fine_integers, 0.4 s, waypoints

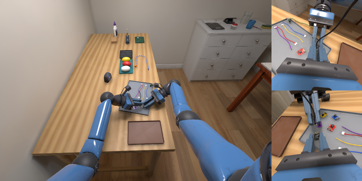R 623 -178 24, -15 84 -52, 98 18 -1, 21. L 618 -135 60, 15 -84 -53, -98 -17 0, 11. Camera 110 -15 707, 69 -13 -72, -18 -98 0
62257,-17755,2358,-14322,-17039,-7994,2087,61826,-13458,5989,17677,-14850,9858,1110

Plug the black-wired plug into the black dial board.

62208,-17750,2253,-14320,-17045,-7999,0,62019,-14662,4333,17675,-14852,9867,711
